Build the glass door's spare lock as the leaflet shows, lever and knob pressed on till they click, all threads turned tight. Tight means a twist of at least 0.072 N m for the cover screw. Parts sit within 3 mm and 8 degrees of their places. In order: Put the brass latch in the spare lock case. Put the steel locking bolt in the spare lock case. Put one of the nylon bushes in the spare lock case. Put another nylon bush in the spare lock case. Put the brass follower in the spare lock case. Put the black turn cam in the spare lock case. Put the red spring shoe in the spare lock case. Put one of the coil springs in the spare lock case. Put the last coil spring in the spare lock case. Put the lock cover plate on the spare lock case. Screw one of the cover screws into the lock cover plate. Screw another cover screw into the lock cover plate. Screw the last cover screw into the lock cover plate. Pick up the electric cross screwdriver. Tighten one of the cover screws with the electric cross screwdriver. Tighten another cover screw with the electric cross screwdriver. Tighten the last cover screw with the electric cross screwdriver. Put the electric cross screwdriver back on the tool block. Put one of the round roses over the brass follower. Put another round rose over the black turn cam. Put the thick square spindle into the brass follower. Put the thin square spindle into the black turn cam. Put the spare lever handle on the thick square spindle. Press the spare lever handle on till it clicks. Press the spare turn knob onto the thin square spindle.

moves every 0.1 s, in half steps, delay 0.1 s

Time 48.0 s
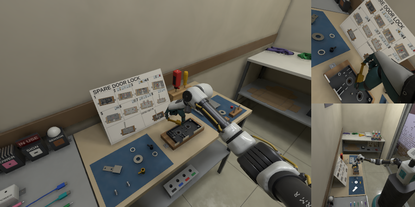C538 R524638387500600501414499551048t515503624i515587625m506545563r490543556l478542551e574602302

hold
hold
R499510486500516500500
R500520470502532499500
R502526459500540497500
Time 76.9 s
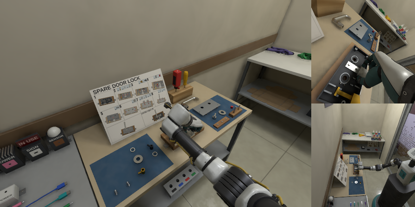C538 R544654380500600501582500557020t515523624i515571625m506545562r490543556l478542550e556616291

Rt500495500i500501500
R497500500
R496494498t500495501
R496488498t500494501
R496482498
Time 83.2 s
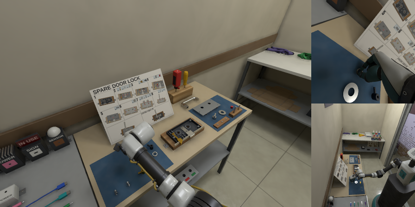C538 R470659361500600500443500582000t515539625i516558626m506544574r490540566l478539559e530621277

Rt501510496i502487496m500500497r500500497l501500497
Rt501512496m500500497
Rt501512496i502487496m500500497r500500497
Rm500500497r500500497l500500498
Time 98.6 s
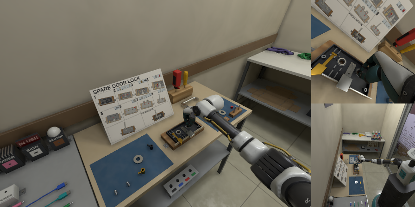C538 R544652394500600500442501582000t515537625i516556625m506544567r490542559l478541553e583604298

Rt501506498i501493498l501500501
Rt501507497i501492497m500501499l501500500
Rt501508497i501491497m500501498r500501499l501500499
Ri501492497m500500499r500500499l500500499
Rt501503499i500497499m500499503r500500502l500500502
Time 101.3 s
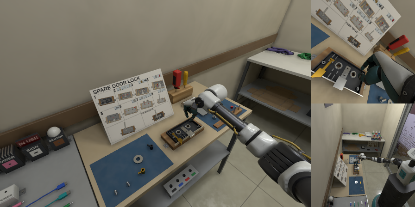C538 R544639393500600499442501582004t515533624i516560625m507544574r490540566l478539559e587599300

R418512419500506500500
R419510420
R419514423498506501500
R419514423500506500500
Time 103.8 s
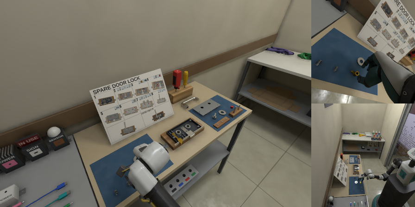C538 R485650332500600500455500589016t515525624i515568625m507544575r490540566l478539559e541635254

R499526498
R497524500
R497522500
R499518498
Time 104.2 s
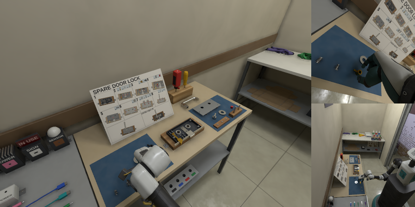C538 R485655332500600500454500589016t515525624i515568625m507544575r490540566l478539559e543636253

R499514498
R497510500
R497506500
R497504500
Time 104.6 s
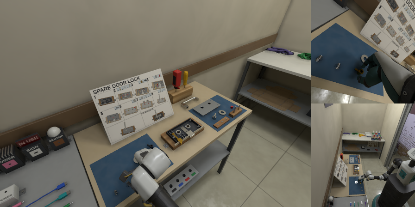C538 R485658332500600500454500589016t515525624i515568625m507544575r490540566l478539559e544636253

hold
hold
Rt500505500i500496500
hold
Ri500496500
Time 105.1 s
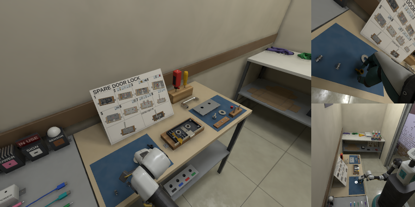C538 R485658332500600500454500589013t515527624i515566625m507544574r490540566l478539559e544636252

Rt500504500i501496500
Ri501496500
Rt500503500i501496500
Rt500499500i499500500
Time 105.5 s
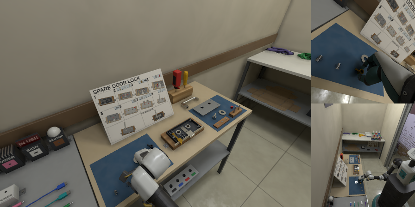C538 R485658332500600500454500589007t515531624i516562626m507544574r490540566l478539559e544636252

Rt500504499i500496499m500500499r500500499
Rt501509497i501492497m500500497r500500497l501500498
Rt501511497i502490497
Rm500500497r500500497l501501497
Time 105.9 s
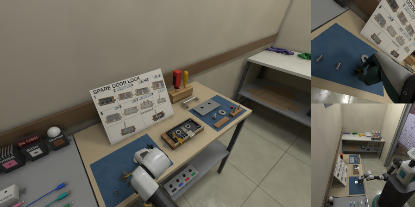C538 R485658332500600500454500589005t515532624i516561625m507544573r490540564l479539558e544636252

Rt501510497i502490497m500500497r500500497
Ri501490497m500500497r500500497l500500498
Rm500500497r500500497l500500498
Rm500500497r500500497l500500498
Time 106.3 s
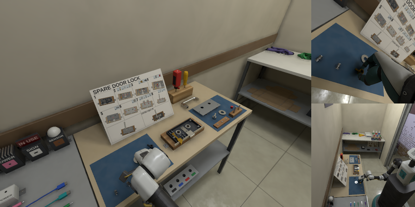C538 R485658332500600500454500589005t515533624i516561625m507544569r490540561l479540555e544636252

R499500498
R499494498m500500497r500501498l500501498
R499486498
R498470501m500500497r500501498l500501498
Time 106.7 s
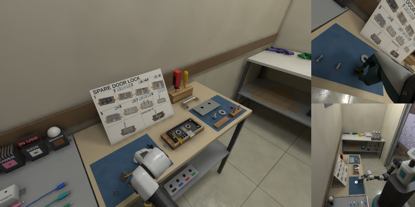C538 R485657332500600500454500589005t515533624i515561625m507544566r490540558l479541553e544636252

R500456503
R512440516
R528434532500498500500m500501499r499501499l500501499
R550454555500494500500
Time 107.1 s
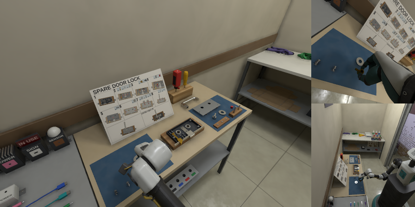C538 R488645335499600500454500589005t515533624i515561625m507545563r490541556l478542551e544634260

R566482573500494500500
R575500582500494500500
R577502585500494500500
R576502583500492500500
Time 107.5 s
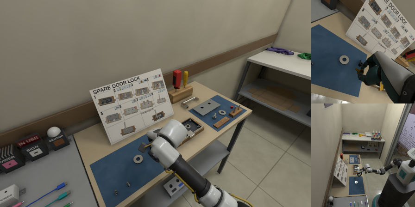C538 R500643349500600500450500587005t515533624i515561625m507545563r490542556l478542551e559630273

R576500583500494500500
R576502583500494500500
R576502583500494500500
R576502583502494499500
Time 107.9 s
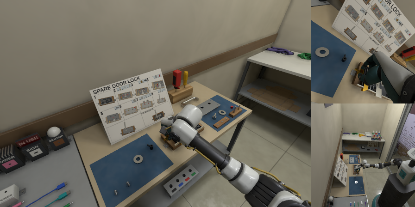C538 R515643367500600499446501584005t515533624i515561625m507545563r490542556l478542551e577619287

R575502582503494500500
R555510561
R533518538500496500500
R513526515
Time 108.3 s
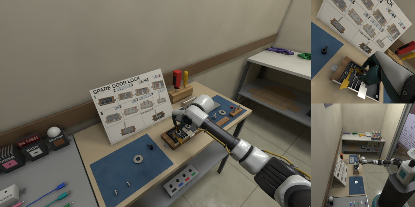C538 R529644382499600500443500582005t515533624i515561625m507545563r490542556l478542551e584609294

R504524505
R496516498
R496506498
hold
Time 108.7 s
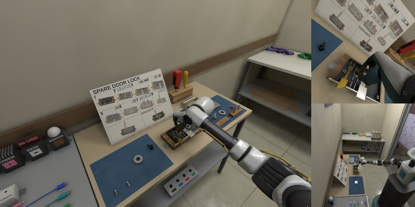C538 R530648383500600499443500582005t515533624i515561625m507545563r490542556l478542551e583609294

R499502498
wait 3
R499504498501500502500t500509498r500501500
R499508498501498502500
R499510498
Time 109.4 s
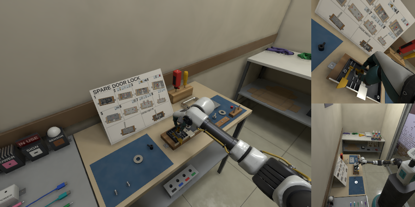C538 R530648383499600500442500582005t515532624i516561625m507545563r490542556l478542551e583609294

R496510498498498501500
R496510498
R497510500
R499510498
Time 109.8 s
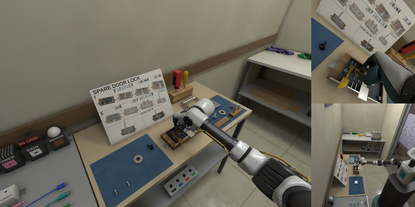C538 R529650383498600499441500581006t515532624i516561625m507545563r490543556l478542551e583610294

R499512498
R499512498
hold
R497502500
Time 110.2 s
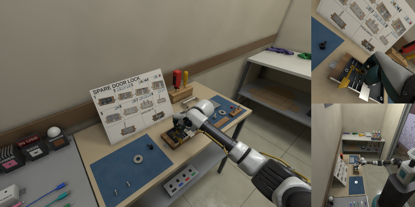C538 R529651383498600499441500581006t515532624i516560625m507545563r490543556l478542551e583610293

R499502498
hold
R500502500
hold
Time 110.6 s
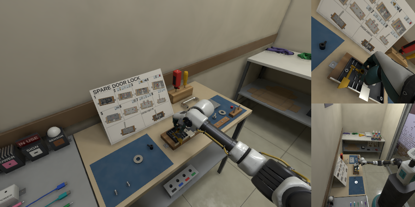C538 R529651383498600499441500581006t515532624i516560625m507545563r490543556l478542551e583610293

hold
hold
hold
R500502500
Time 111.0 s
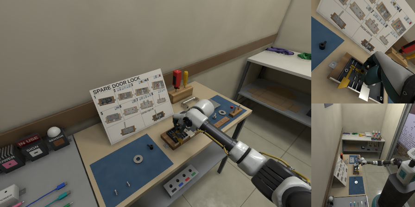C538 R529651383498600499441500581006t515532624i516560625m507545563r490543556l478542551e583610293

R498504501
hold
R497504500t501511497
R496502498
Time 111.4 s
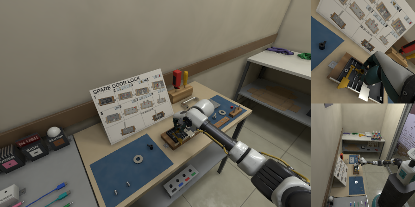C538 R529651383498600499441500581006t515532624i516560625m507545563r490543556l478542551e582610294

hold
R498504497
hold
R500502497
